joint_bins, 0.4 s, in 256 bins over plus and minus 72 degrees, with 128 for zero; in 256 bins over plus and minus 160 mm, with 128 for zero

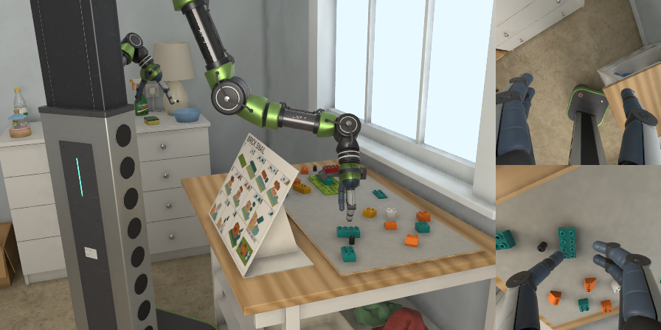R joints 74 13 67 -35 -76 -92, 161 -675 79, 9 4 -100, 90 43 10, 43, tips 0 -30 145, 12 29 147, -12 29 147. L joints 8 -2 122 37 -104 103, 475 220 307, 19 10 -98, 19 -98 -6, 126, tips 0 75 145, 12 -74 147, -12 -74 147. Torso joints 782. Base. Camera -1103 -1009 634, 85 44 -30, 45 -89 -4

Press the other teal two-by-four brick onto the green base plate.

129 129 124 128 130 131 89 128 128 128 128 128 128 128 128 128 128 128 128 128 128 128 255 128 128 128 128 128 128 128 128 128 128 128 128 128
